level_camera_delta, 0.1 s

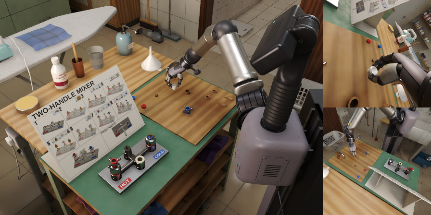R 56 917 1180, 0 100 0, -100 0 -3, 21, tips 13 24 104, 20 58 105, 5 57 105, -8 35 48. Base. Camera 1000, -1 67 74, 100 1 0

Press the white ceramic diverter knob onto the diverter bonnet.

R471474441500500500485t501521493i499489497m500489496r500501499 B500500500
